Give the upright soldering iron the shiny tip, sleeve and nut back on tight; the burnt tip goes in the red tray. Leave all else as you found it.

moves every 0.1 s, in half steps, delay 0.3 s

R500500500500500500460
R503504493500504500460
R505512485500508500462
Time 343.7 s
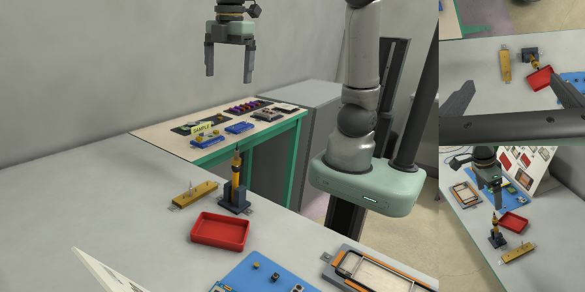C524 R505536426500600500575500434110e590481457

R510526469500516500500
R515542456500524500500
R520554447500530500500
R519558445500532500500
R516564450500532500500
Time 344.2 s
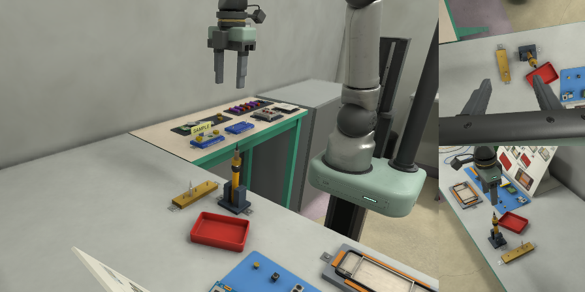C524 R506540421500600500568500427060e590481456

R515570456500532500500
R511572467500532500500
R508572478500532500500
R504568489500530500500
R503558495498526500500
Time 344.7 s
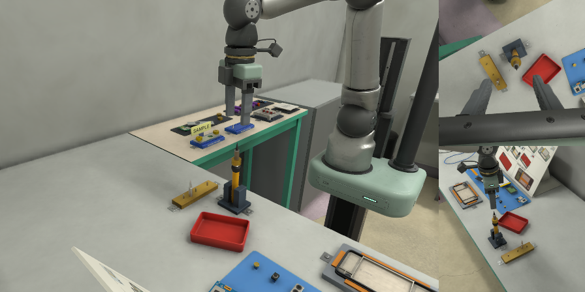C524 R511558408500600500543500410060e589482452

R502544500498520500500
R500532500500516500500
R500518500500510500500
hold
hold
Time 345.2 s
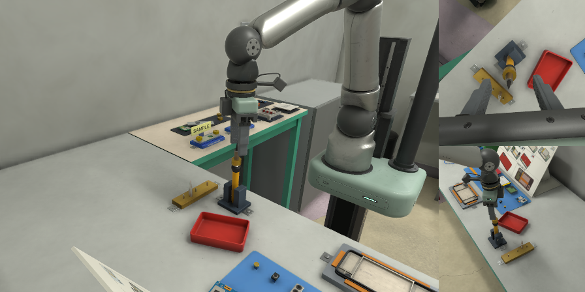C524 R512574405500600500520500402060e586484447

R500500500
R500500500500500500480
R498508502500510500500
R498520502500524500500
R498528502500532500500
R497528505500536500493
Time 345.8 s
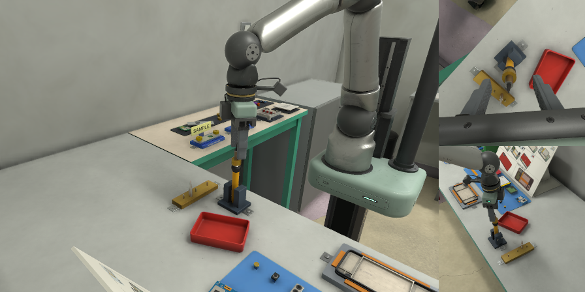C524 R512576405500600500517500401054e585484447

R497520505500544500500
R500510500500556500500
R502504500500572500500
R500502500500588500500
R500502500500598500500
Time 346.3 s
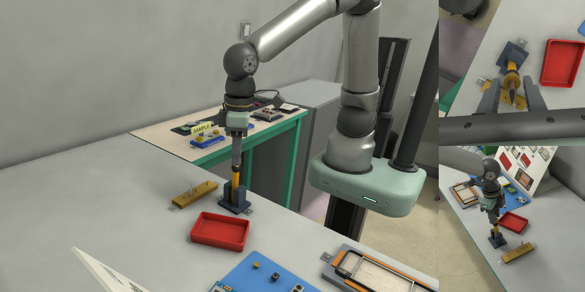C524 R511582406500600500485500401033e584485445

R500502500500600500500
R500502500500600500500
R500502500500600500500
R500500500502600500500
R500500500500598500500
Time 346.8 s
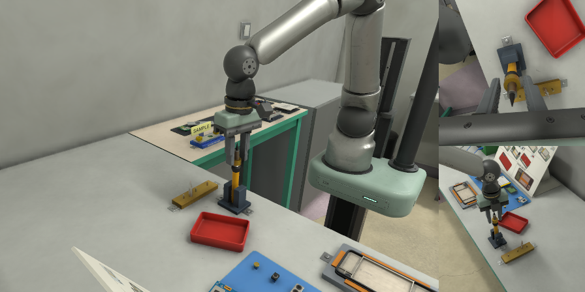C524 R511583406500600500416500445033e585485442

R500502500500598500500
R500502500500600500500
R500502498500590502500
R500502500500576502500
R500502500500552500500
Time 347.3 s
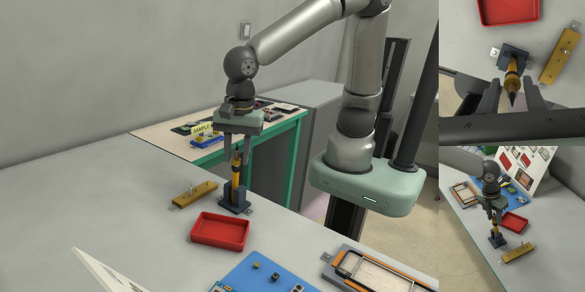C524 R511583406500600500411500545033e588487437

hold
hold
R500500500500500500467
hold
R500500500
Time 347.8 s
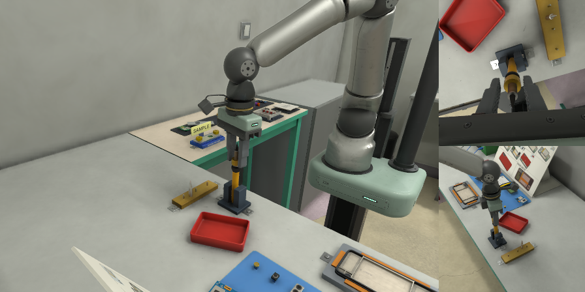C524 R511584406500600500443500582033e589487435

hold
hold
R500500500500480500500
R500500500500450500500
R500500500500424500500
R500500500500404500500
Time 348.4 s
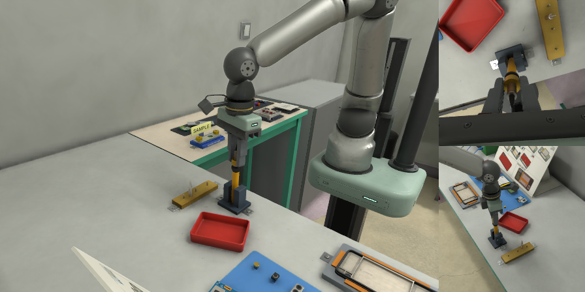C524 R511583406500600500441500581022e589487435

R500500500500394500500
R500500500500392500500
R500500500500392500500
R500500500500390500500
R500500500500390500500
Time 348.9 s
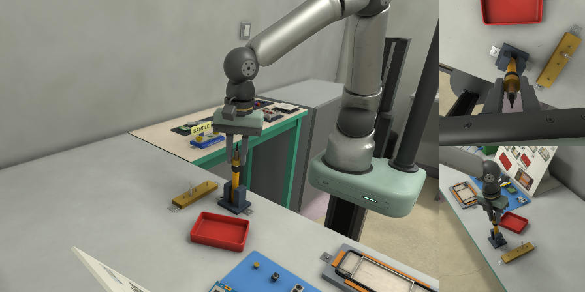C524 R511583406500600500401500511022e587486438

R500500500500392500500
R500500500500392500500
R500500500500392500500
R500500500500392500500
R500500500500390500500
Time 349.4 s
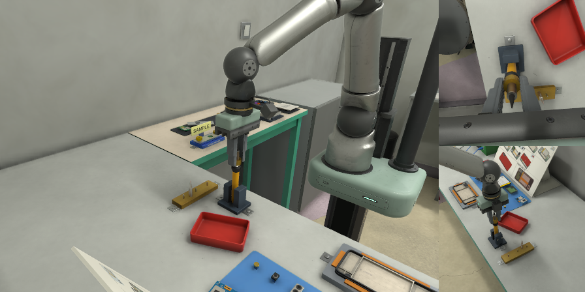C524 R511583406500600500441500419022e584485443

R500500500500390500500
R500500500500392500500
R500500500500392500500
R500500500500392500500
R500500500500390500500
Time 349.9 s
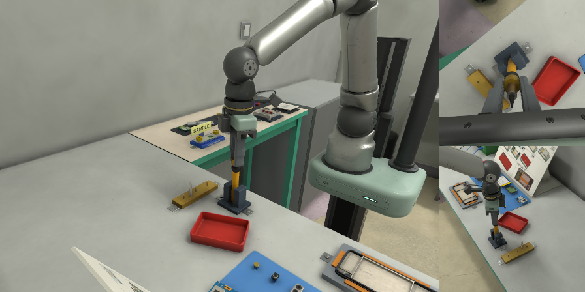C524 R511583406500600500540500408022e582485446

R500500500500390500500
R500500500500392500500
R500500500500392500500
R500500500500392500500
R500502500500390500500
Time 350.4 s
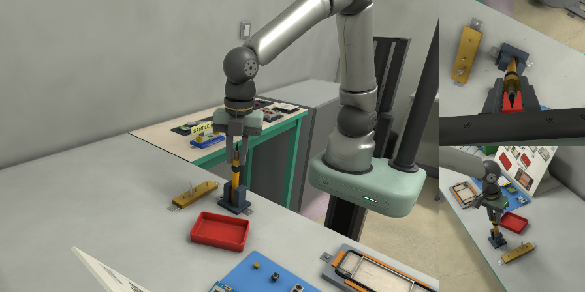C524 R511583406500600500599500489022e581485449

R500502500500390500500
R500502500500392500500
R500502500500392500500
R500502500500392500500
R500502500500390500500
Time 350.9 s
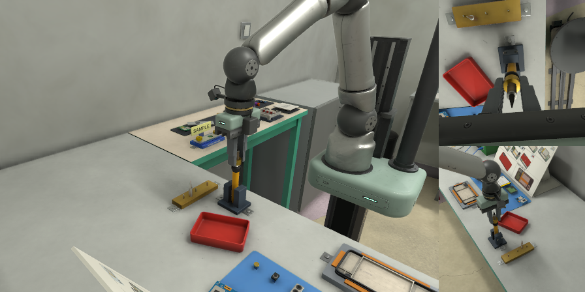C524 R511583406500600500551500586022e578485452

R500502500500390500500
R500502500500412500500
R500502500500446500500
R500504500500468498500e476506530
R500504500500472498500e458512552
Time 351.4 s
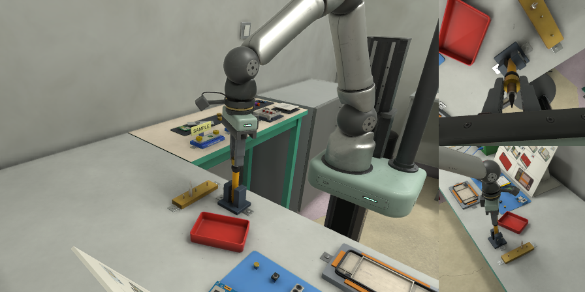C524 R511583406500600500463500593022e577485455

R500504500500472500500e455516558
R500502500500480500500e463514547
R500502500500490500500
hold
hold
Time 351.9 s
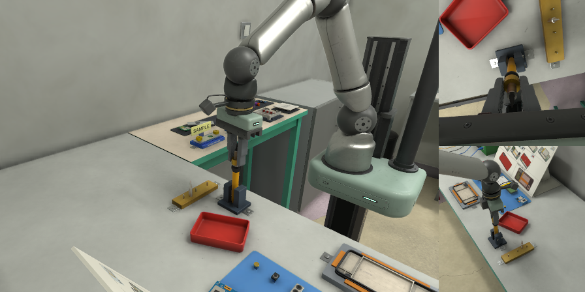C524 R511583406500600500434500575022e568488466

R500502500500502500510
hold
hold
hold
R500500500500514500500
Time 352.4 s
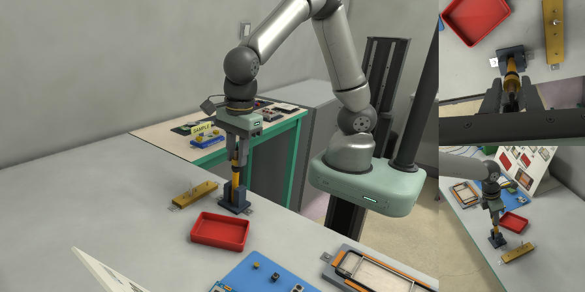C524 R511583406500600500433500574032e568488467

R500500500500542500500
R500500500500572500500
R500498500500594500500
R500498500500604500500
R500500500500608500500
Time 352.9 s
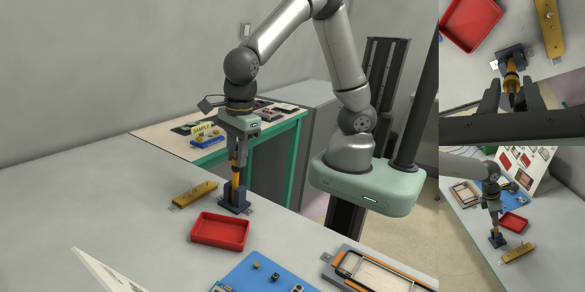C524 R511584406500600500451500587032e568488466

R500500500500608500500
R500500500500608500500
R500500500500610500500
R500500500502610500500
R500500500502608500500
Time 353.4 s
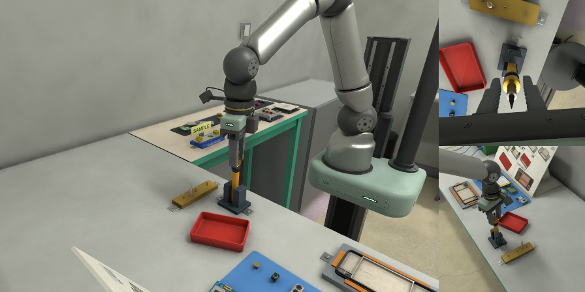C524 R511583406500600500557500582032e573486460

R500500500500608500500
R500500500500608500500
R500500500500608500500
R500500498500608500500e505500493
R500500500500608500500
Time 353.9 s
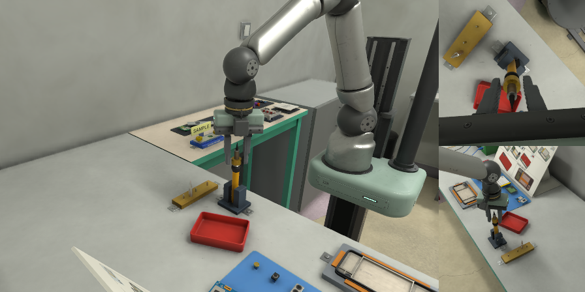C524 R511583407500600500600500502032e575485457

R500500500500610500500
R502500500500608500500
R500500500502608500500
R500500500500608500500
R500500500500608500500
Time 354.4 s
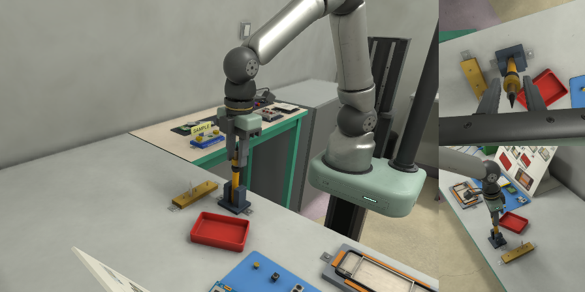C524 R511583406500600500552500415032e577485454

R500500500500610500500
R500502498500610500500
R500500500500608500500
R500500500500608500500
R500500500500608500500
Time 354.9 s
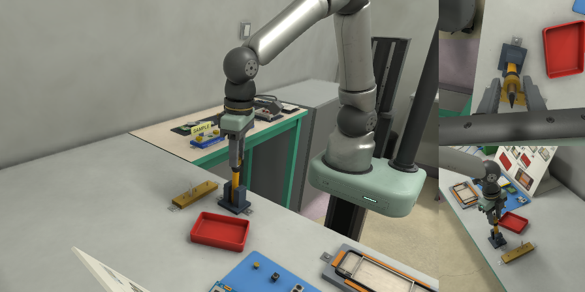C524 R511583406500600500452500412032e579485451

R500500500500608500500
R500500500500608500500e503500495
R500500500500608500500
R500500500500610500500
R500500500502602500500
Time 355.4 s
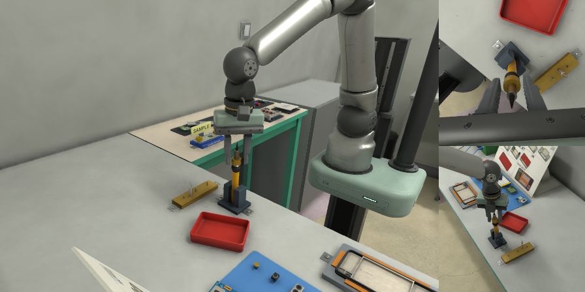C524 R511583406500600500400500497032e581485448

R500500500502586500500
R500500500500562502500
R500500500500530502500
hold
hold
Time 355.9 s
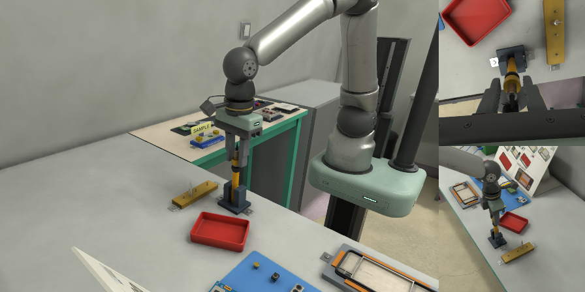C524 R511583406500600500437500577032e582485445

R500500500500498500468
hold
hold
hold
R500500500500486498500
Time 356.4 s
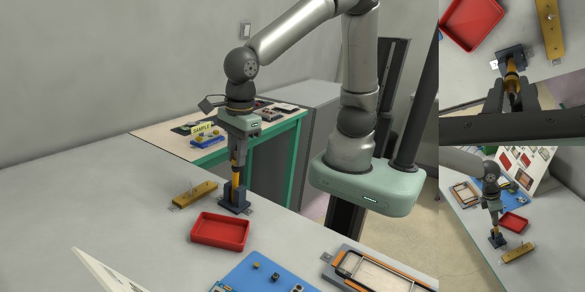C524 R511583406500600500443499582022e583485445

R500500500500458498500
R500500500500430500500
R500500500500408500500
R500500500500396500500
R500500500500392500500
R500500500500390498500
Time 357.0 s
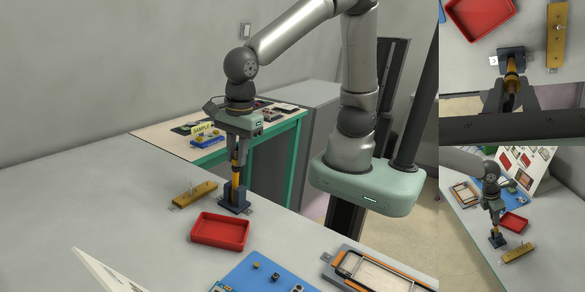C524 R511583406500600500421500561022e582485446

R500500500500390498500
R500500500500392498500
R500500500500392498500
R500500500500390498500
R500500500500390498500
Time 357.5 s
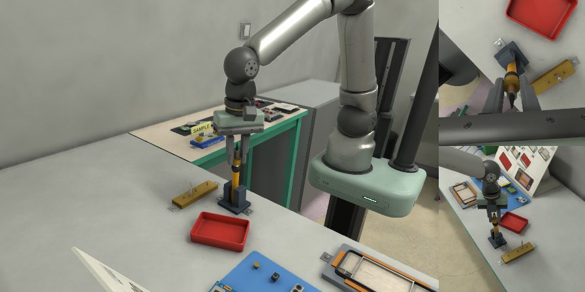C524 R511583406500600500407500463022e581485449

R500500500500392500500
R500500500500392500500
R500500500500392500500
R500500500500392500500
R500500500500390500500
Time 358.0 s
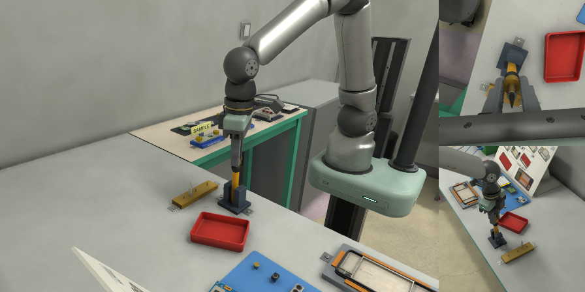C524 R511583406500600500485500401022e579485451

R500500500500390500500
R500500500500392500500
R500500500500392500500
R500500500500392500500
R500500500500390500500
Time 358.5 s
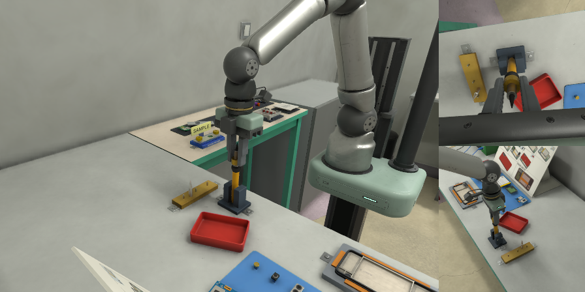C524 R511583406500600500578500437022e577485454

R500500500500390500500
R500500500500392500500e487502517
R500500500500392500500
R500500500500392500500
R500500500500390500500
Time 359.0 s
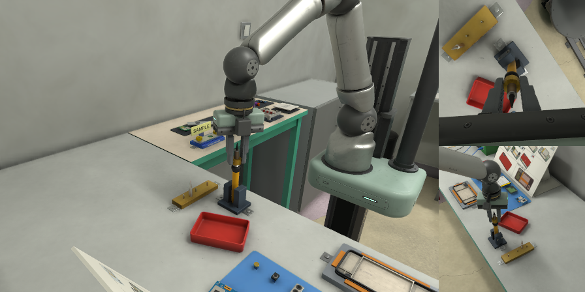C524 R511583406500600500593500536022e576485457

R500500500500390500500
R500500500500392500500
R500500500500392500500
R500500500500398500500
R500500500500414500500e484506520
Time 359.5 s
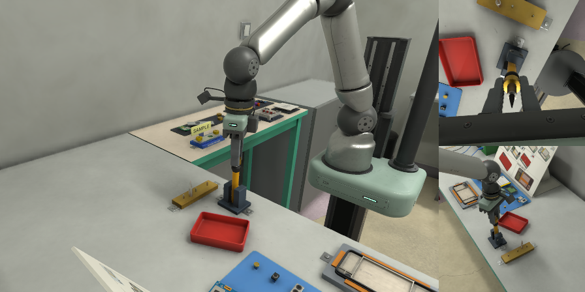C524 R511583406500600500505500600022e572486462

R500500500500438500500e479510527
R500500500500470500500
hold
hold
R500500500500500500510
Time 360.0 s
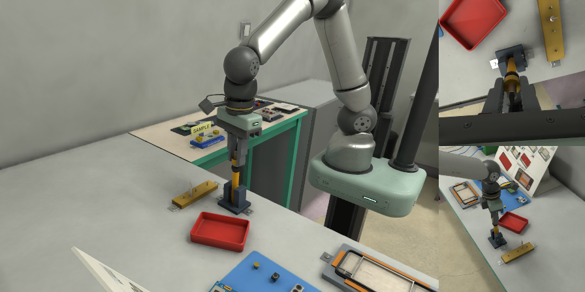C524 R511583406500600500436500577022e568488466

hold
hold
hold
R500500500500504500500
R500500500500528500500
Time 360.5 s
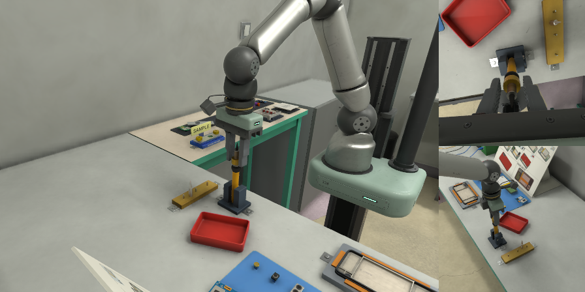C524 R511583406500600500433500574032e568488467

R500500500500558500500
R500500500500584500500
R500498500500600500500
R500498500500606500500
R500500500500608500500
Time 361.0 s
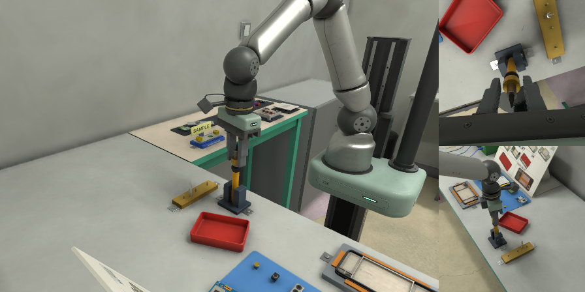C524 R511583406500600500451500587032e569488466

R502500500500610500500
R502500500500610500500
R500500500500608500500
R500500500500608500500
R500500500502608500500
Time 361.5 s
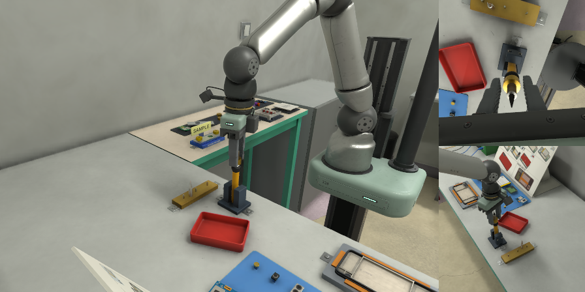C524 R511583406500600500557500582032e574486460

R500500500500608500500
R498500500500608500500
R500500500500608500500
R500502498500610500500
R500500500500610500500e503500493
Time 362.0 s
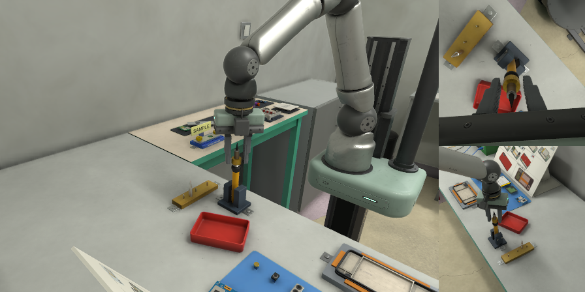C524 R511583406500600500600500503032e576485457

R500500500500608500500
R500500500500608500500
R500500500500608500500
R500500500500608500500
R500500500500610500500
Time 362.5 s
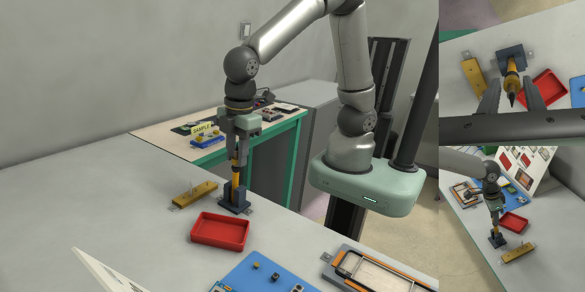C524 R511583406500600500552500415032e577485454

R500500500500610500500
R500500500500608500500
R500498500500608500500
R500498500500608500500
R500500500500608500500
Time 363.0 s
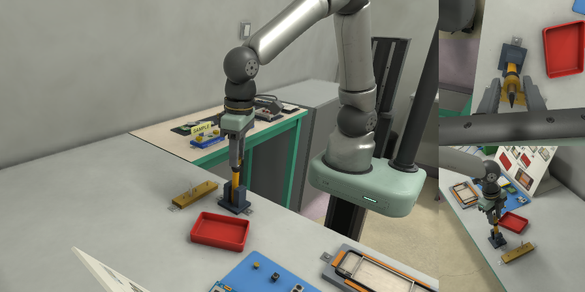C524 R511583406500600500452500412032e579485451

R500502500500608500500
R500500500500608500500
R500500500500610500500e503500495
R500500500500608500500
R500500500500594500500
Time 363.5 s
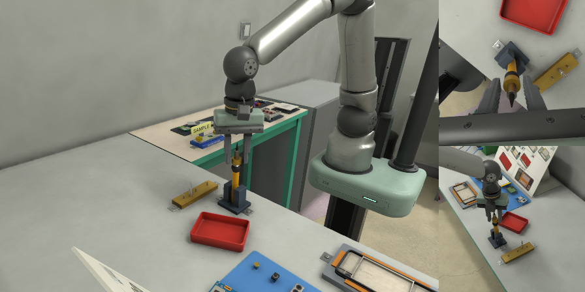C524 R511583406500600500400500497032e581485448

R500500500502576500500
R500500500502546500500
R500500500
hold
R500500500500500500468
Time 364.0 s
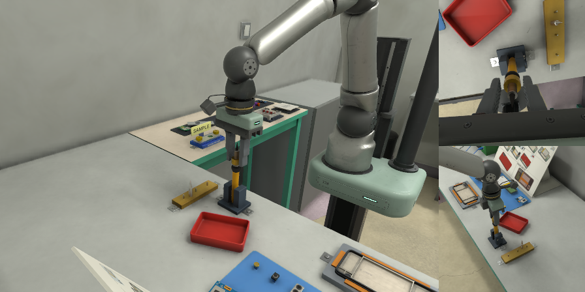C524 R511583406500600500440500580032e583485445

R500500500
hold
hold
R500500500500496500500
R500500500500472500500
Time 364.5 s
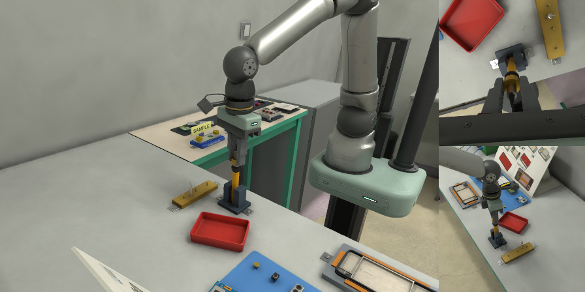C524 R511583406500600500443500582022e583485445

R500500500500442500500
R500500500500416500500
R500500500500400500500
R500500500500394500500
R500500500498392500500
R500500500500390500500
